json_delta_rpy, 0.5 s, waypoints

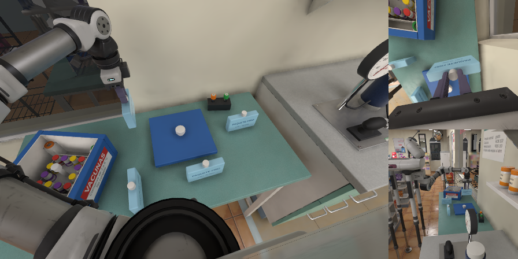R 733 90 215, 0 -1 -100, 100 1 0, 21. Base. Head -16 52. Camera 243 -21 598, 59 -17 -79, -27 -96 0

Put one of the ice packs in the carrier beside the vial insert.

{"arm": {"position": {"x": -30.6, "y": 87.0, "z": 25.1}, "rotation": {"roll": 0.0, "pitch": 0.0, "yaw": -5.5}, "grip": 0.08}, "base": {"forward": -0.2, "left": 0.0, "turn_left": 0.0}}
